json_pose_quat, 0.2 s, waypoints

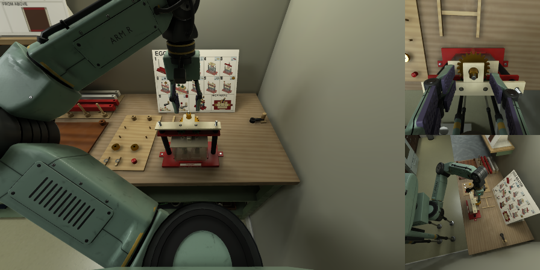R 593 48 218, 0 0 -100, 0 -100 0, 54. Base. Head 0 48. Camera 235 0 475, 67 0 -74, 0 -100 0
{"arm": {"position": [0.593, 0.048, 0.218], "rotation": [0.001, 1.000, 0.002, 0.001], "gripper": 0.054}, "base": [0.000, 0.000, 0.000], "head": [-0.001, 0.839]}

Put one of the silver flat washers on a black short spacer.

{"arm": {"position": [0.600, 0.074, 0.232], "rotation": [0.000, 1.000, 0.003, 0.000], "gripper": 0.034}, "head": [0.000, 0.839]}
